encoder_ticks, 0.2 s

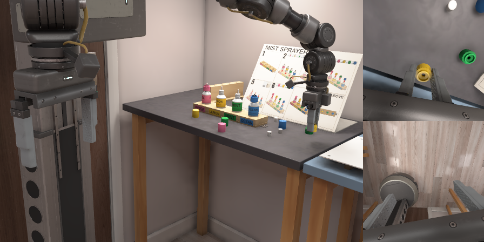R joints -48 125 24 114 -54 9 139, 432 -462 231, 0 0 -100, 0 -100 0, 110. L joints 83 1 124 53 58 13 24, 611 425 55, 1 0 -100, 11 99 0, 27. Torso joints 880. Base. Camera 880 -860 447, -49 82 -29, 86 51 1
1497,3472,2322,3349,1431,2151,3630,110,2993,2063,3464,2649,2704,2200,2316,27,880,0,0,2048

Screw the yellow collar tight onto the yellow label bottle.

1497,3472,2322,3351,1431,2150,3631,110,3079,2026,3470,2870,2690,2168,2453,0,880,0,0,2048
